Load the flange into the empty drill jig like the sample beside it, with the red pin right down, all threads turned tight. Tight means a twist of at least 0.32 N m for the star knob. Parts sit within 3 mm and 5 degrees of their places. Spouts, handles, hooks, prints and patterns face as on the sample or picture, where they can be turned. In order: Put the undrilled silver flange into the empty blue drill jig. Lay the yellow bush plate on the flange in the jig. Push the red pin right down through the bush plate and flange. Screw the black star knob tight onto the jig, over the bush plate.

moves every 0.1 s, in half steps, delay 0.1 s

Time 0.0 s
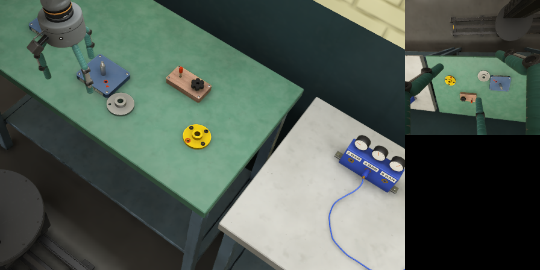C557 R445758463511599492401510489128e382678488

hold
B500497500
B500490500
B500479500
B501468500
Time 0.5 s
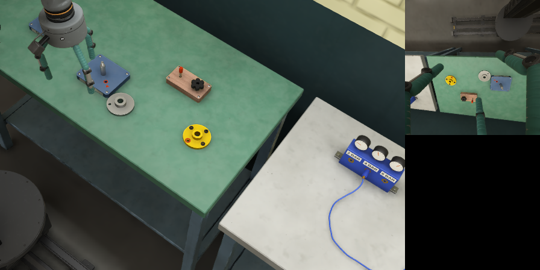C557 R447757462511599492401510489128e383678487

B501458500
B500450500
B500444500
B501439500
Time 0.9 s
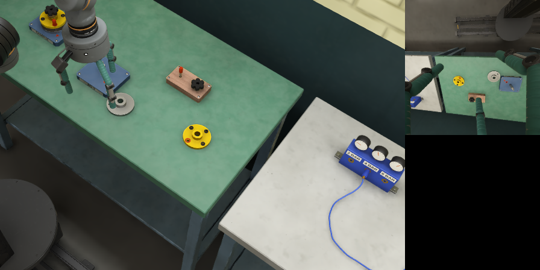C557 R463758450511599492401510489128e397678477

B501435500
B501433500
B501432500
B501433500
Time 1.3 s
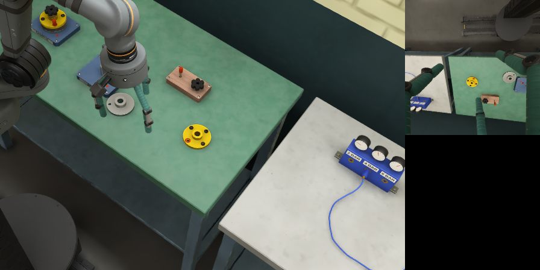C557 R486758434511599492401510489128e420678461

B501437500
B501442500
B501449500
B500456500
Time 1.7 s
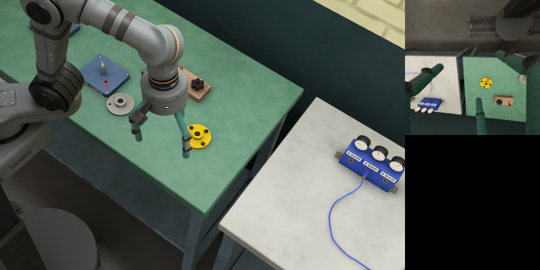C557 R508758418511599492401510489128e443678444

B500465500
B501475500
B500485500
hold
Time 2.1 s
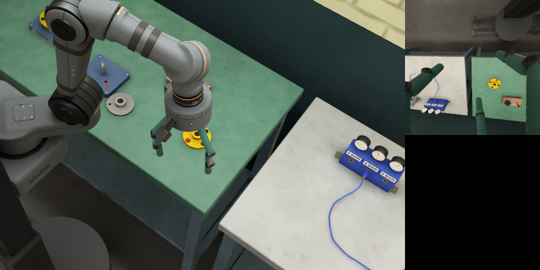C557 R520758409510599492401509489128e456678435

hold
hold
hold
hold
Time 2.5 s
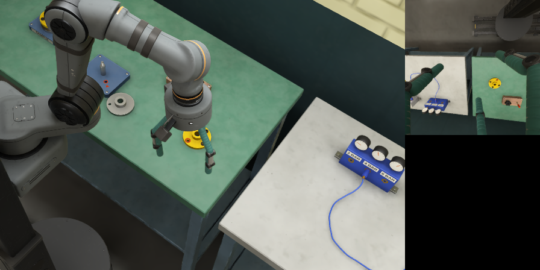C557 R519758410511599492401510489128e456678434

hold
hold
hold
hold
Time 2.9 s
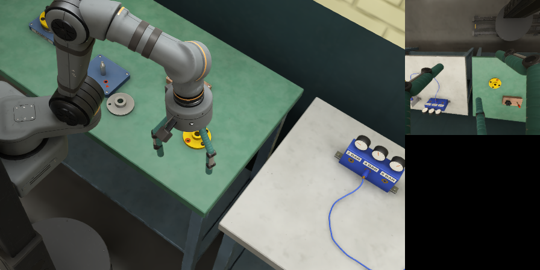C557 R519758410511599492401510489128e456678434

hold
R500504500
R500512500e500514500
R500526500e500528500
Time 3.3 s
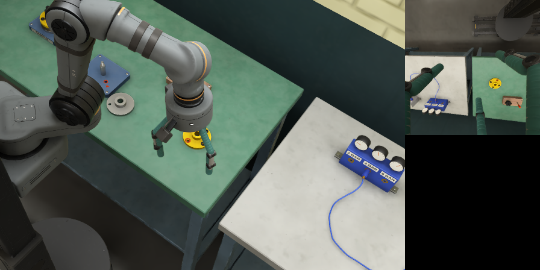C557 R519758409511599492401510489128e456678434

R500536500e500538500
R500544500e500540500
R500554500e502542500
R500550500e502542500
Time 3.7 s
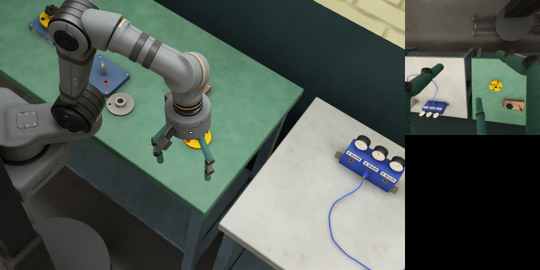C557 R519767409511599492401510489128e457685434

R500542500e500542500
R500538500e498542500
R500540500e500542500
R500542500e500542500
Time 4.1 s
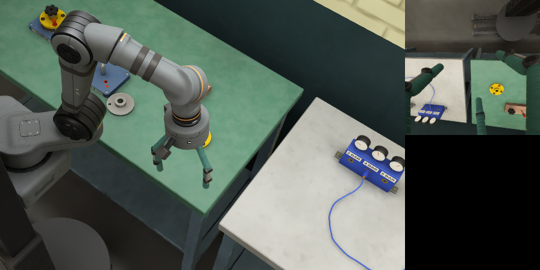C557 R519777410511599492401510489128e457694434

R500542500e500542500
R500542500e500542500
R500542500e500542500
R500540500e500542500
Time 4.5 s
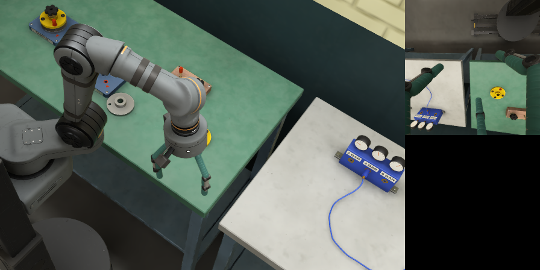C557 R519786409511599492401510489128e457704434

R500542500e500542500
R500540500e500542500
R500540500e500542500
R500542500e500542500
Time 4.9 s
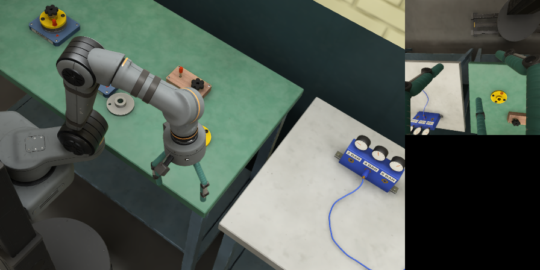C557 R519795410511599492401510489128e457713434

R500538500e500542500
R500528500e498542500
R500516500e498528500
hold
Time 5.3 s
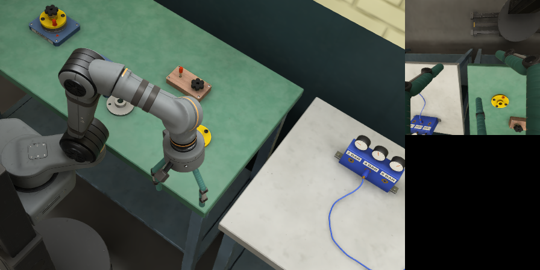C557 R519802410511599492401510489128e456722434

hold
R496502508500504498500
R490504518502508496460
R483504534504514492460
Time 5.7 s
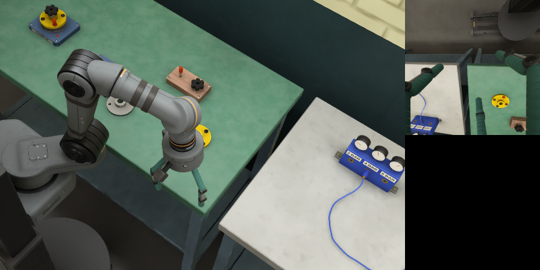C557 R519803411512599492401511490128e456723435

R477504548504520488460
R469506560506524484500
R465506567508528484500
R465506569510530484500
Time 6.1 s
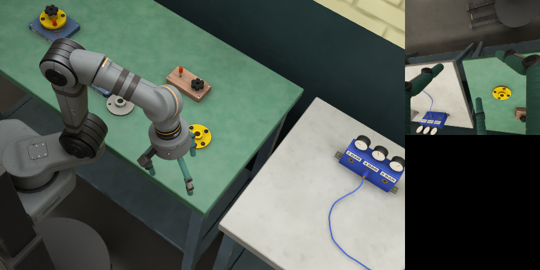C557 R513804421521598494402521507126e445723442

R465508569512528486460e435506561
R465512571516528486460e445502577
R465514571518528486460e449500575
R465516567518526488460e449500561
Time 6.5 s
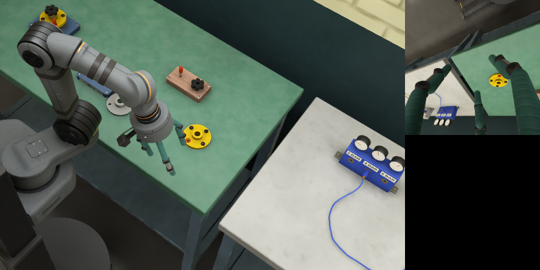C557 R506806437531595498410530531093e430724455

R465518563520524488467e449500547
R467520563522524490500e449498537
R467520565522526492500e452498527
R465520565520526498500e454498515
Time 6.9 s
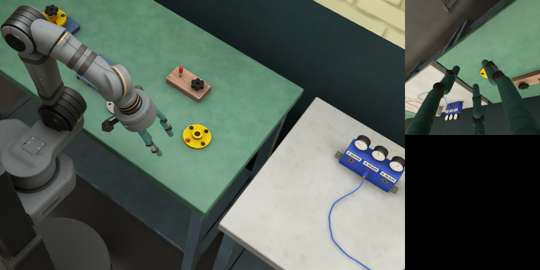C557 R499810451540592507420531552057e419724466

R463518565518524502500e460498507
R465520565516524510500e472496498
R463520563514524516500e488496494
R463520563510526520500
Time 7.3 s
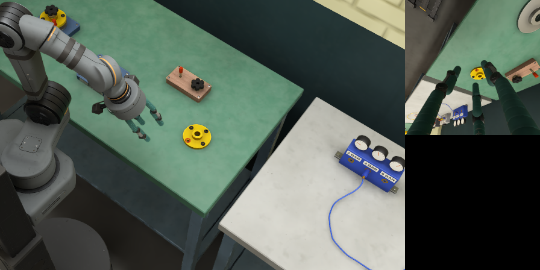C557 R491814465538592511431520569056e410723468

R463520563510526524500
R465522565508526524500
R465522565508528522500
R463526565504528520500
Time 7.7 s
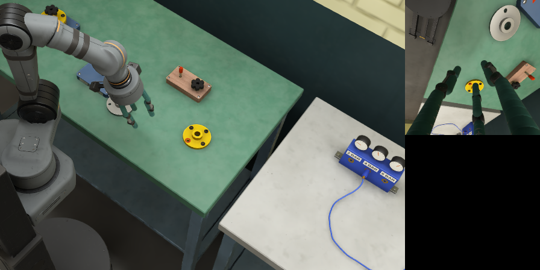C557 R483819479524597511444505583056e412723466

R461528565502530520500
R461532565500530520500
R461534565496530518500e527512534
R461536565494530516500
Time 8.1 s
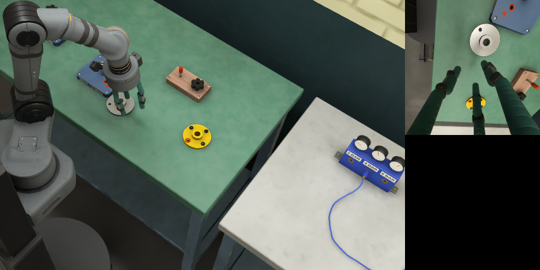C557 R475825493511599506463498593056e418723469

R463536561496528514500
R473532550496524512500
R481528536498518508500
R488522522500510504500
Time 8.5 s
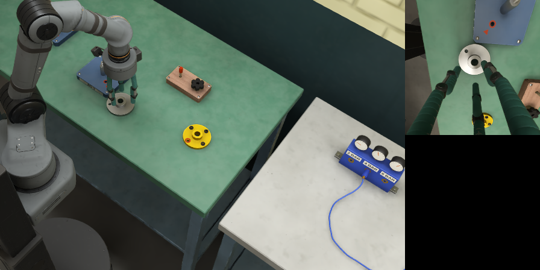C557 R468833506501600500482500598056e424727478

R494514508
R498506502
R500502500
hold
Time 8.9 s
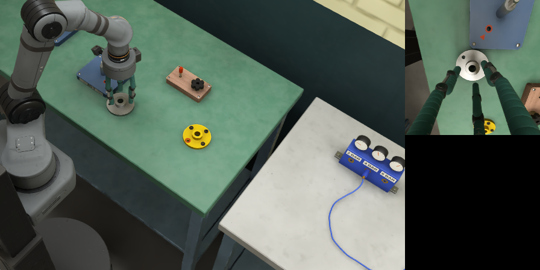C557 R466836508500600500485500599056e426728481

hold
R500504500
R498510502
R496518502
R496522502
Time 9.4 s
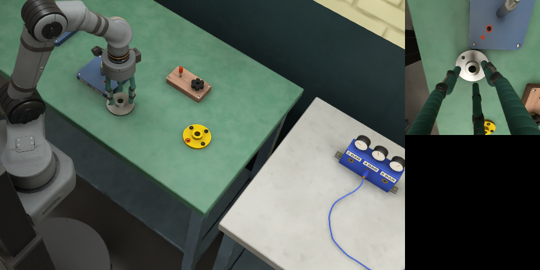C557 R466837508500600500485500599056e426729481

R498522502
R498520500
R498516500
R500508500
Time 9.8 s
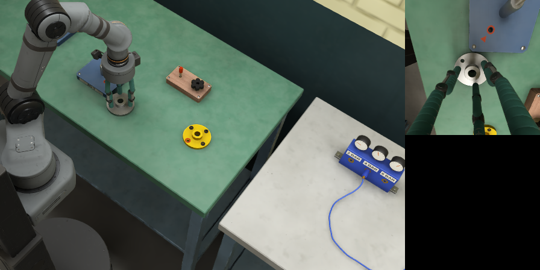C557 R465841508500600500485500599056e428730483

R502502500
hold
R500500500500500500460
R500500500500500502460
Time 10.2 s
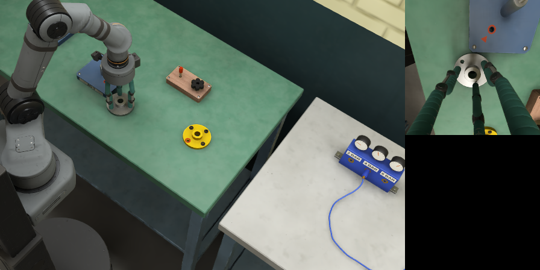C557 R465842508500600500485500599056e428730483

R500500500500500502460
R502500500500500500460
R500500500500500500460
hold
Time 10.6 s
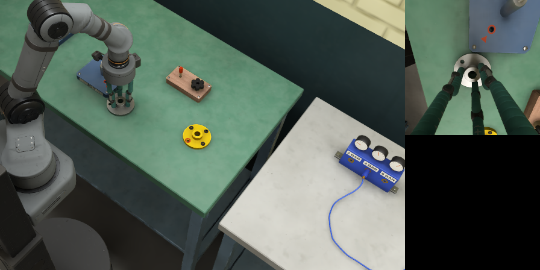C557 R466842508499600500485499599038e429730483

hold
hold
hold
hold
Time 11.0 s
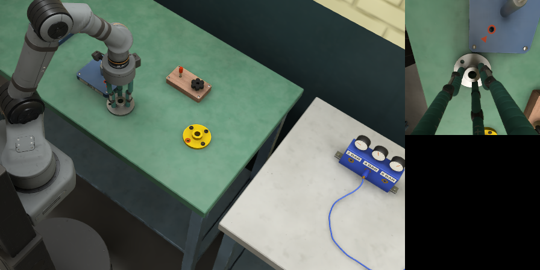C557 R466842508499600500485499599038e429730483

R500494500
R500486500
R500472502
R498460502500496498500
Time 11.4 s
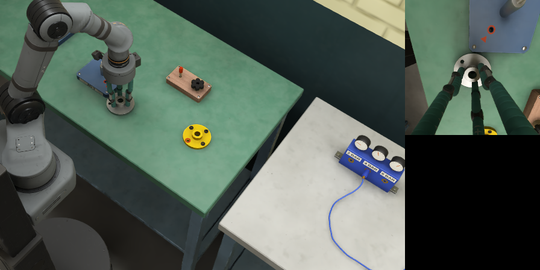C557 R465841508499600500485500599037e429730483

R496450506500484498500
R492446514500472500500
R490450522500458500500
R486456526500444500500
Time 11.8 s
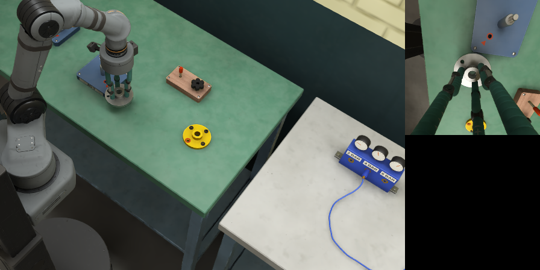C557 R464831510500600500470500595037e424727480

R482458530500436500500
R481460532500432500500
R481464534500432500500
R481466536502432500500
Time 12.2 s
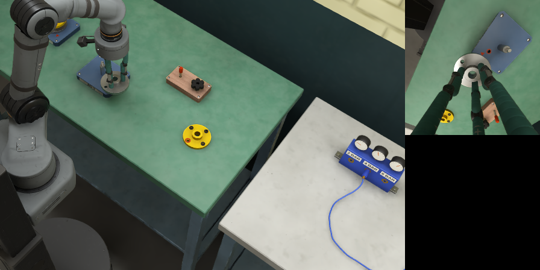C557 R460823517500600499429501570037e421726480

R477472538502432502500
R475482540500432500500
R475490544500432500500
R473494546500434502500
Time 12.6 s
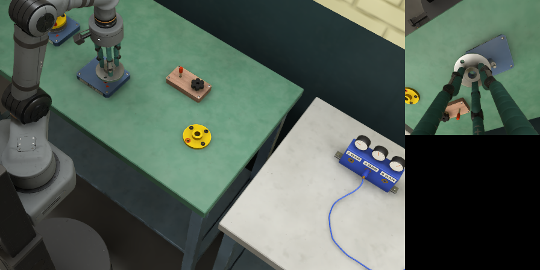C557 R455818525501600499403501526037e420726482

R473496544502436502500
R475500540502440500500e494508522
R479502532502450500500
R484504524500462500500
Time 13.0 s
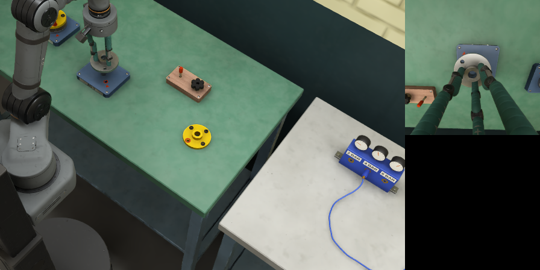C557 R450818535500600500402500479037e419727487

R494504514500478500500
R498504506500492500500
R498500500502498500500
R498498498
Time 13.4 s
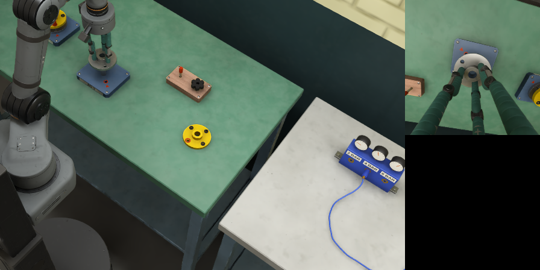C557 R448820537500600499406500466037e420728490

hold
hold
R500500500
R500504498
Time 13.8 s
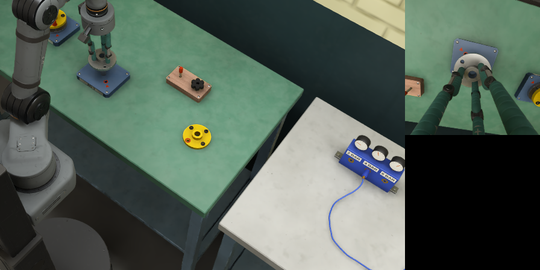C557 R448821537500600500406500465037e419728489

R498512498
R498518498
R498522498500502502500
R500522498
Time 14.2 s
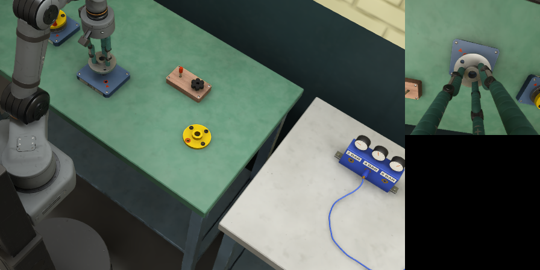C557 R448825537500600500406500466037e420729490

R500522498
R498522498
R500524498
R500524498
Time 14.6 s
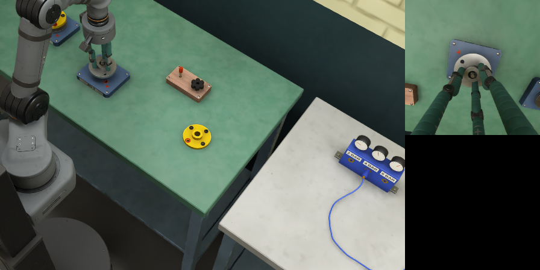C557 R448831537500600500406500466037e421730492

R500522498
R500520498
R500514498
R500510498
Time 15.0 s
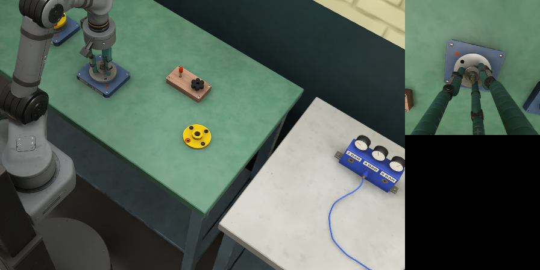C557 R448836537500600500406500466037e422731494

R500504498
hold
hold
R500496500
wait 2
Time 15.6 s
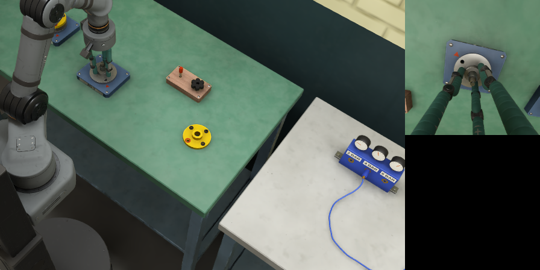C557 R448837537500600500406500466037e422732495

hold
R500500498500500500516
hold
hold
R500500500
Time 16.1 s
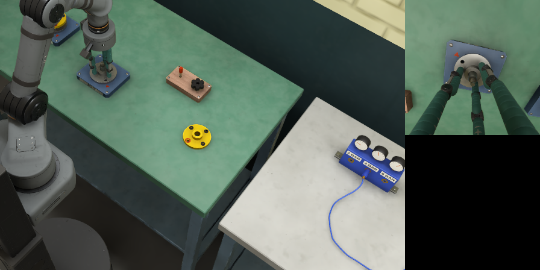C557 R448837537500600500406500466046e422732495

hold
hold
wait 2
R500494500
R500484500
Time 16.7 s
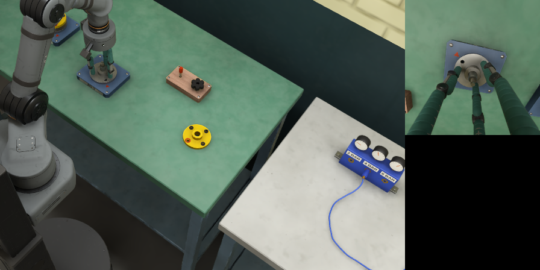C557 R448837537500600500406500466053e422732495

R500468500
R500452500
R504444498502502500500
R510442494504504498500
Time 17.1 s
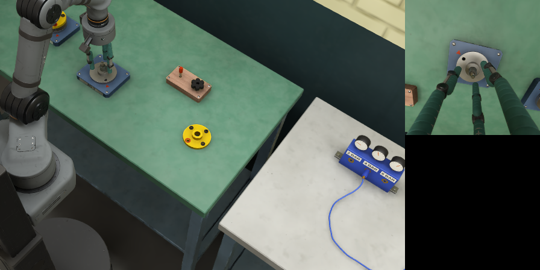C557 R448829537500600500406500466053e421730492

R524450484508510496500
R536462477512516494500
R549474469516522492500
R559482463520526492500
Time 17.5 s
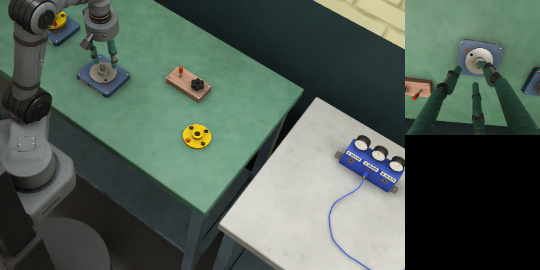C557 R454819533504600508403506475053e419726484

R563488461522528492500
R563492461522530490500
R563496459520530488500
R563502459520528488500
